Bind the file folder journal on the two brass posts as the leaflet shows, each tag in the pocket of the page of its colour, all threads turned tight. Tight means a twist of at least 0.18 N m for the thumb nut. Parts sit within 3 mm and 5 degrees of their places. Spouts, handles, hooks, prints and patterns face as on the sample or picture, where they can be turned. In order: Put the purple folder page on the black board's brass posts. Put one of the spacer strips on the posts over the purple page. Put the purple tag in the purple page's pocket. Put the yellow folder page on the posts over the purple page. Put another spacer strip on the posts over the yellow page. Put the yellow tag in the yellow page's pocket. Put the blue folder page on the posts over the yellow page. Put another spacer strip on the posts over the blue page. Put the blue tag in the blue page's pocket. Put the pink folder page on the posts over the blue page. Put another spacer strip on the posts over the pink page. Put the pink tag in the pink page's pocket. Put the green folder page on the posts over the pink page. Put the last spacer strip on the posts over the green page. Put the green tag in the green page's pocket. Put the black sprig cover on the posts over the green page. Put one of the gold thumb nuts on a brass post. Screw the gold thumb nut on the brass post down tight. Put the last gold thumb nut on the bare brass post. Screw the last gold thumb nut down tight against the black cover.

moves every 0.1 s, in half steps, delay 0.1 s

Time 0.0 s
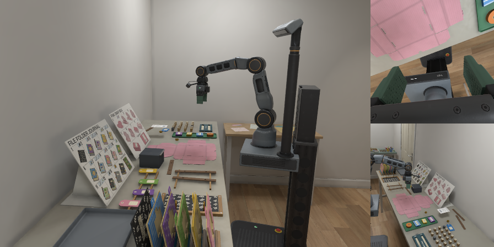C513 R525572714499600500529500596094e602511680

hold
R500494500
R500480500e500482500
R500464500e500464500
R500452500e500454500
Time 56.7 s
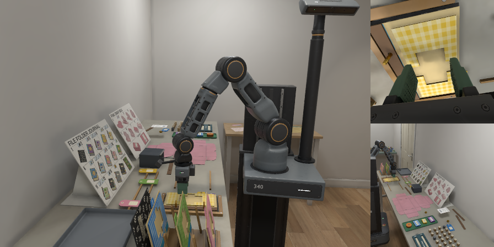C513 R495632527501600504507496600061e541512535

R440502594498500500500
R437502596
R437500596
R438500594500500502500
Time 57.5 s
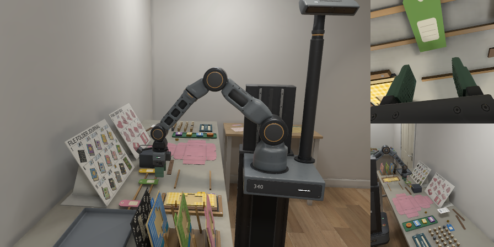C513 R468632568500600501507499600061e529526556

R438502594500500500500
R438500594
R442500588498500502500
R454500572
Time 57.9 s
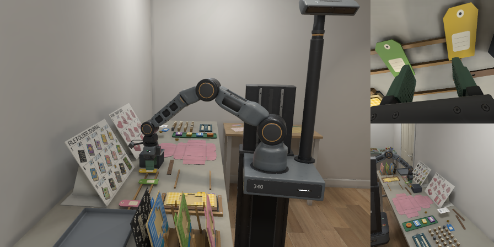C513 R455632588501600501507499600061e523540566

R469500549
R483500524
hold
hold
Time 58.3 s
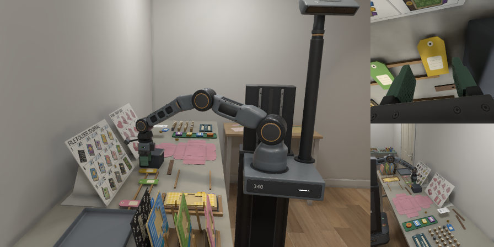C513 R449632597500600500507500600061e522547570

hold
R500512500500498500500
R500526500500496500500
R500538500500494500500
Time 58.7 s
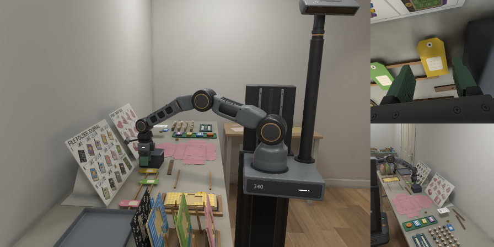C513 R449634597500600500506500600061e521548570

R498542500500494500500
R500540500
R500530500
R500514500
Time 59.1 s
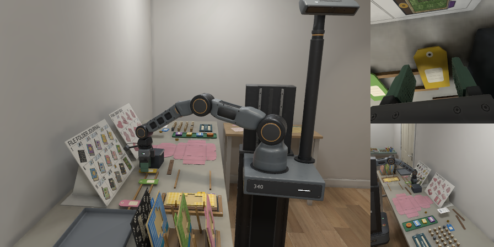C513 R449642597500600500502500600061e520553570

hold
R500500500
R500500500500500500480
hold
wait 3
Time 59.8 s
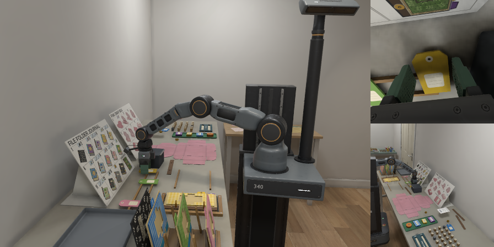C513 R449643597500600500502500600059e520554570

hold
hold
hold
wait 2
R502482498
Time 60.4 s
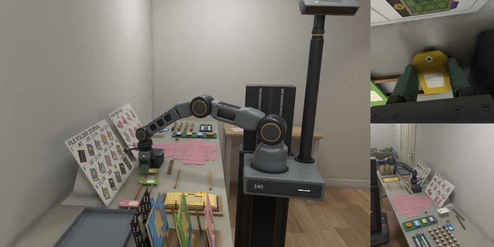C513 R449643597500600500502500600049e520554570

R505466492
R524466466
R545478438
R557486420500502500500
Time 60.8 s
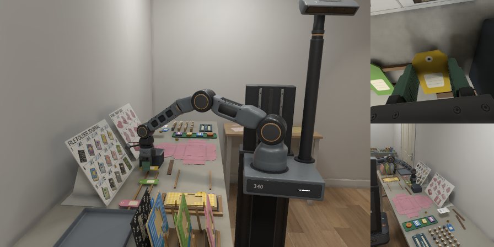C513 R454637590500600500502500600049e522542567

R560494414
R562498414
R562498414
R561498416500502498500
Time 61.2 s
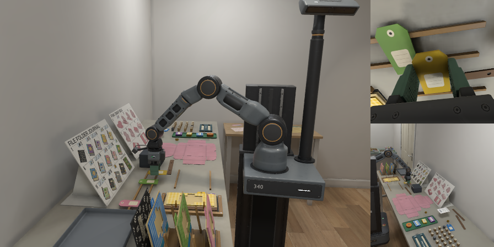C513 R467636572499600500504500600049e528528558

R562498414
R562498414
R562498414
R559498416498502500500
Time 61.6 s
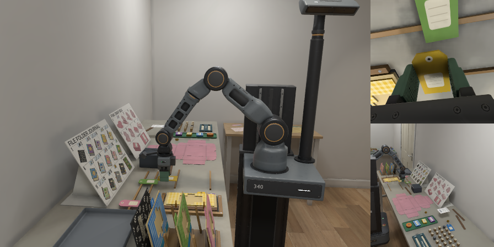C513 R480636554500600501505499600049e533520548

R559498416
R559498416
R559498416
R559498416500502500500
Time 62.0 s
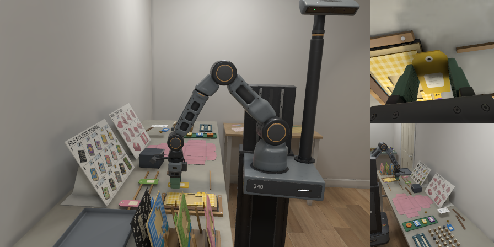C513 R493636535500600500505500600049e539514539

R557498422
R543498438
R529498459
R514500479
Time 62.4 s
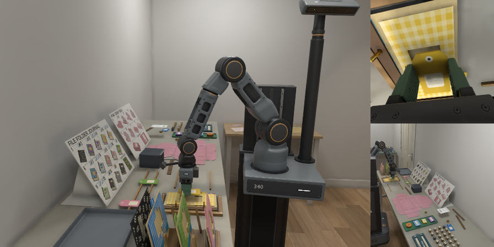C513 R503635522500600500506500600049e543511532

hold
R500500500
hold
hold
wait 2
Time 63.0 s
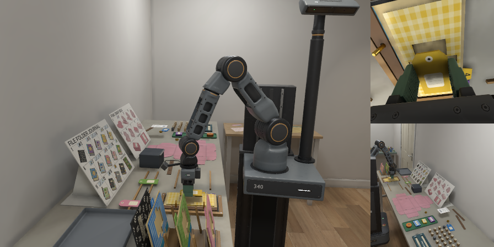C513 R503635521500600500506500600049e543511531

R498500502
hold
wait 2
R500514500
R500528500
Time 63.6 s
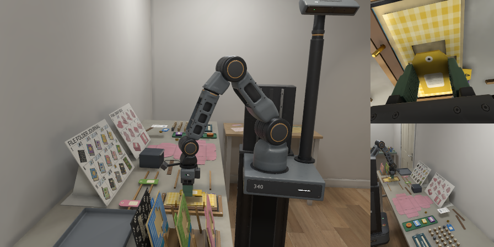C513 R503635521500600500506500600049e543512531

R500532498
R500524498
R500512500
hold
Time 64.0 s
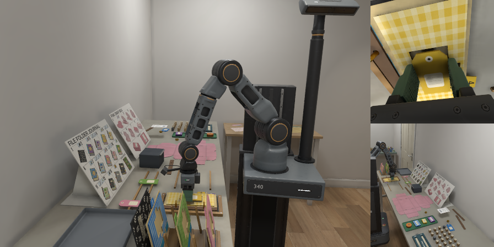C513 R503641521500600500506500600049e539515530

hold
hold
R500500500500500500511
hold
hold
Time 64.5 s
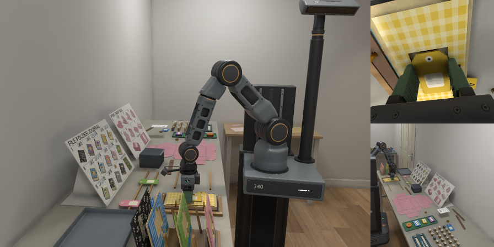C513 R503641521500600500506500600050e539515530

hold
hold
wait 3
R500482500
R500460498500498500464
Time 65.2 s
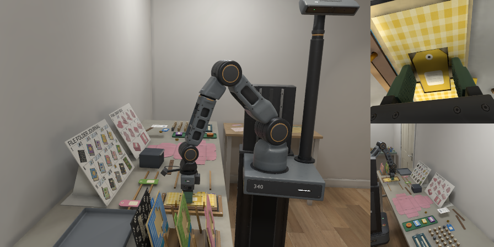C513 R503641521500600500506500600060e540514531

R494434483498488498500
R485418468496476496500
R475414451496464496500
R472418441494454495500
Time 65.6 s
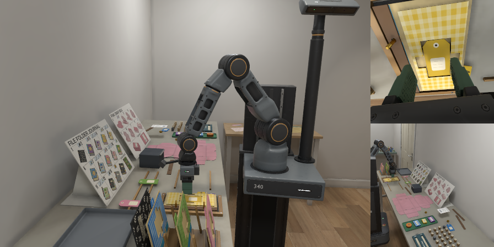C513 R501626517502600498494502600047e549507531

R467428430493446493500
R464438424493442493500
R460450419493440493500
R461462417491438493500
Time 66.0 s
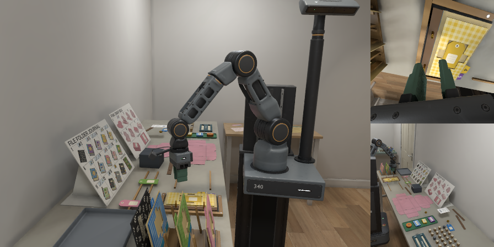C513 R494611501507600496455507589024e550507527

R463472418491436493500
R462478420491436493500
R460482419491438493500
R460484419491438493500
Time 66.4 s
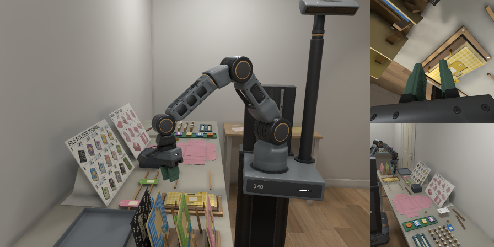C513 R486605484515599495420515558024e543515518

R462486420493438493500
R464486424492442495500
R470490440492454495500
R480492460494468497500
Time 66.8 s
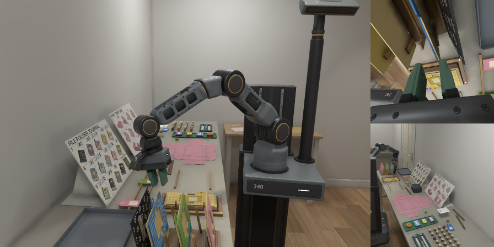C513 R478602467522598498404522518024e536528509

R490496479496484500500
hold
R498500500500500500500
hold
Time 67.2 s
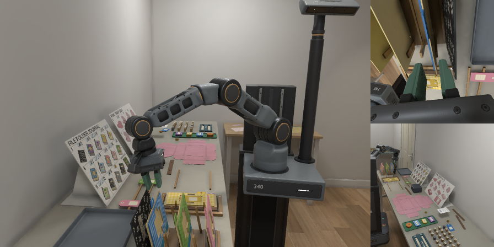C513 R476601463523597498403523507024e534530508

R500500500
R502502500
R506516501500500502500
R510534499500500504500
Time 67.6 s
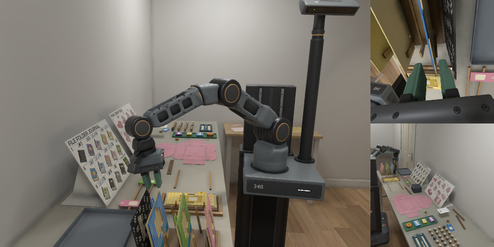C513 R477602463523597498403523507024e534530508

R512548499
R512550499
R512548499
R510540499
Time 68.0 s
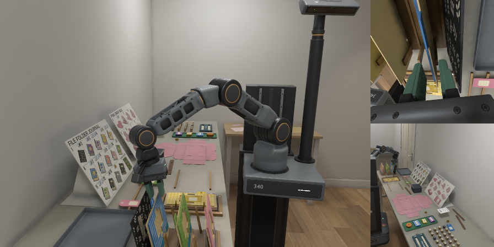C513 R479612463521598498403521507024e534531507

R506522499
hold
R500500500
R500500500500500500476
hold
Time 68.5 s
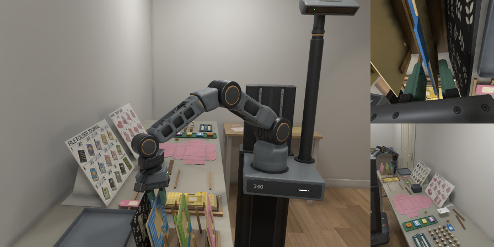C513 R480616463521598498403521507024e534532506

hold
hold
hold
hold
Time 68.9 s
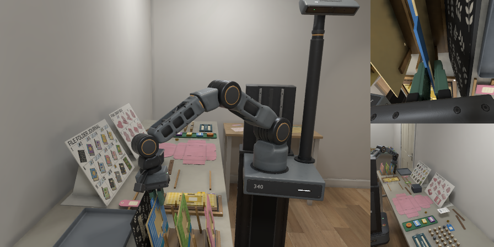C513 R480616463521598498403521507006e534532506

hold
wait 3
R498480500
R496458504
R492434521
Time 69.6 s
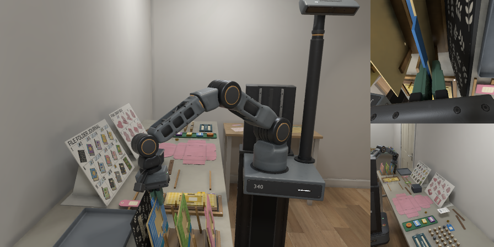C513 R480613463521598498403521507005e535530507

R490420541
R488414555
R489414563
R497422570496506496500
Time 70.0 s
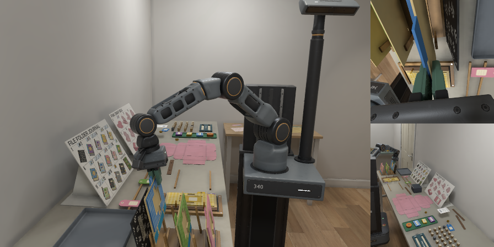C513 R478599470521598498402521507005e537524512

R508436575489516491500
R530476574480530482500
R549512566471540473500
R558536557467546470500
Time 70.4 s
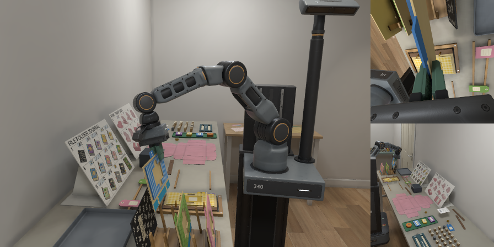C513 R481587488529594484407532519005e543513526

R561544553465546470500
R559546551465546470500
R557544550467546470500
R557544550467546470500
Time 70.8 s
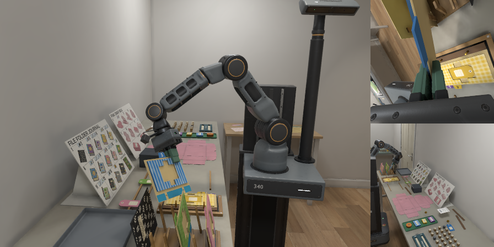C513 R494596499536578449427558537005e545509537

R557544550465546470500
R555544550465546470500
R555544552467546470500
R553542554467546470500
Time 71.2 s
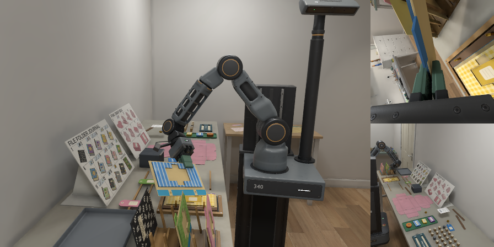C513 R506606510528553420456581539005e542512548

R553542554465546470500
R551542554467544470500
R547540551469542473500
R536532540474534479500
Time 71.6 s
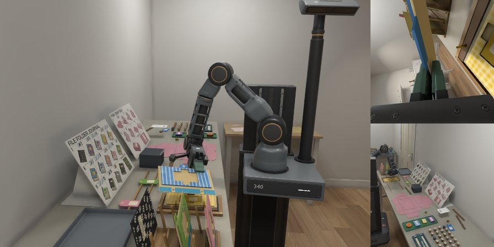C513 R517615522506527404488596526005e535522565

R525522527483524486500
R513510513493510491500
hold
R500500500500500500500
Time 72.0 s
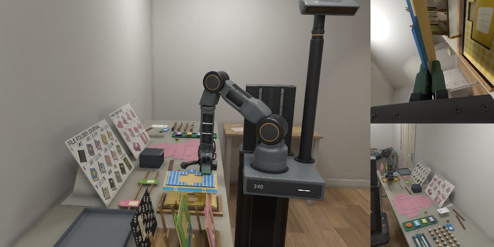C513 R521619528494516402501599516005e534527572

hold
hold
R500512500
R500524500
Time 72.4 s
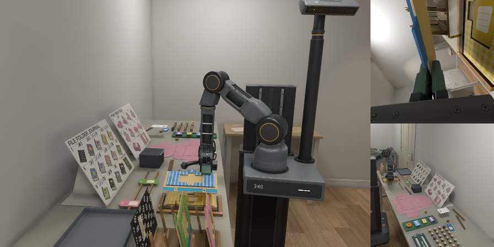C513 R521620528494517402500599517005e534528572

R500534500
R500536500
R500532498
R500524500
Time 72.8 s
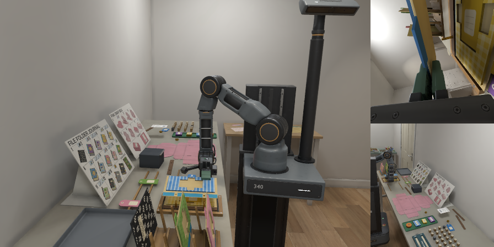C513 R521627528494516402500599516005e530535574

R500520500
R500518500
R498512500
hold
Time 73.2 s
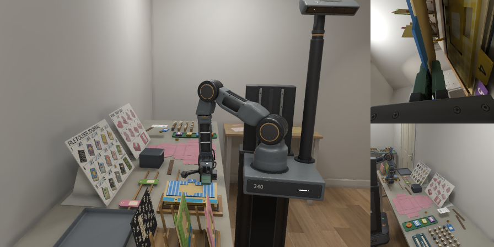C513 R521631527494517402500599517005e528538575

hold
hold
R500502498506500501500
R500506496512500499500
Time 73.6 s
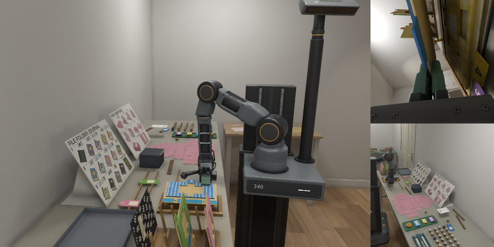C513 R521631527494518402500598518005e528537575

R500510496516500500500
R500508498514500500500
R500504498510500499500
hold
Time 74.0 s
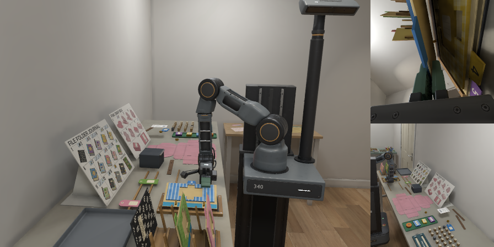C513 R521633527494528404501596528005e529534573

R500500500
hold
R500500500500500500540
R500500500500500500540
R500500500500500500540
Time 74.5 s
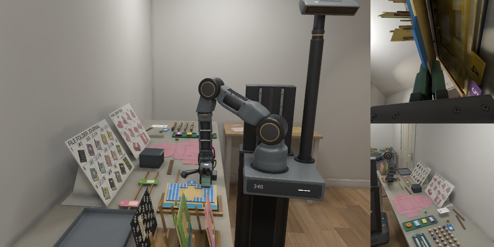C513 R521633527494529404501596528005e529534573

R500500500498500500540
R500500500498500500533
hold
hold
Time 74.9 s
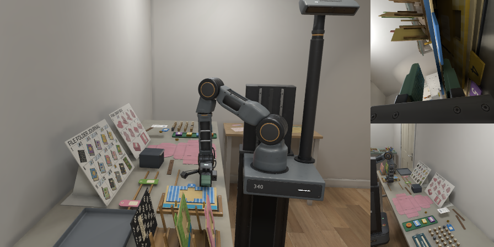C513 R521633527494528404501596528041e529535573

hold
hold
hold
R500498518
R502494536502500502486
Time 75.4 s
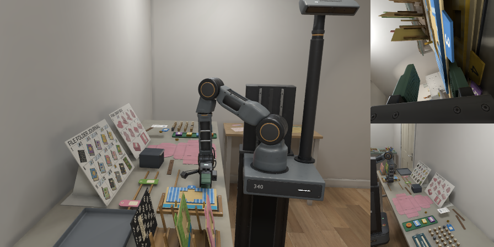C513 R521633528494528404501596528047e529534574

R503478547502496502500
R500464538502490504500
R490458495506472515500
R481460448511454525500
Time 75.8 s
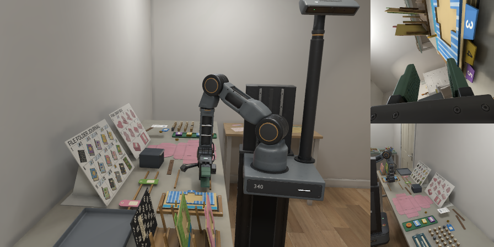C513 R521626534501530405493595530037e534528574

R474462421513446530500
R474464419513446532500
R474464423513446532500
R474464423513446530500
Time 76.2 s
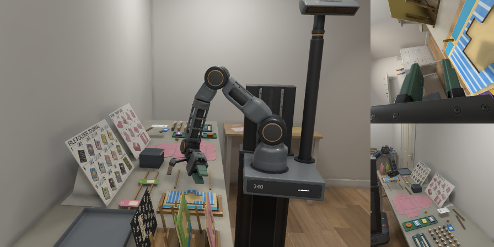C513 R515618517530543415459587530033e534519553

R472466423513446530500
R472466425511446531500
R470464424511446531500
R470464426513446530500
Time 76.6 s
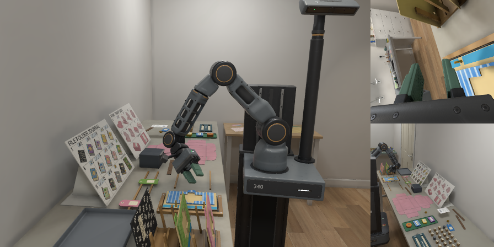C513 R509611500549559436432572514033e538515538

R468466426513446530500
R468466426513446530500
R466464424513446532500
R466466426513446532500
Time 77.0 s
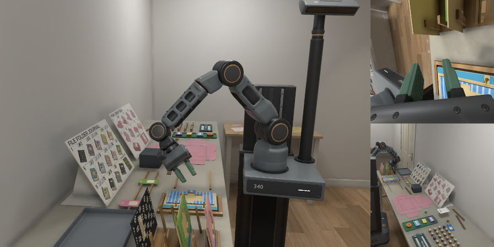C513 R502603484554577465417554489033e540515525

R466466426513446530500
R464464426513446530500
R462464425513446530500
R463466430511450529500
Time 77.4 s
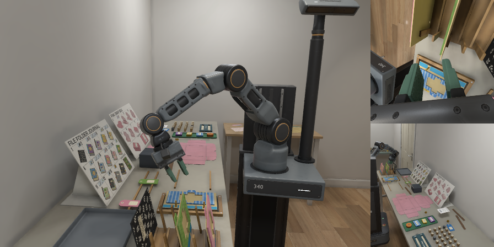C513 R495595468544590494417538459033e541520512

R472474443508460523500
R480482462506472515500
R490492481503486508500
R497498494
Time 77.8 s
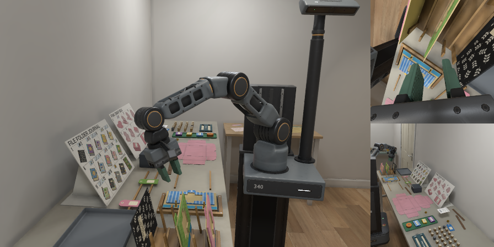C513 R490591459532594507424530443033e540525505

hold
R500500502
R500500500
B496500500
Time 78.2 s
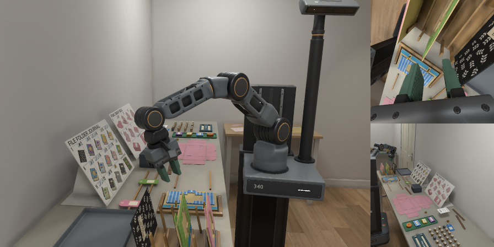C513 R490591459532595507423530443033e541525505

B488500500
B478500500
B470500499
B462500499
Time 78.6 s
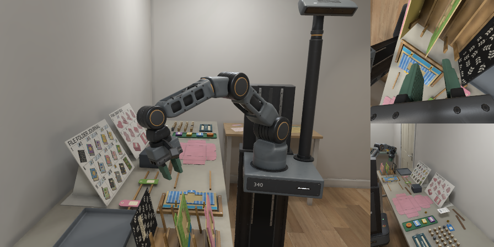C513 R492591467532595507423530443033e542525513

B455500499
B447500500
B442500500
B437500501
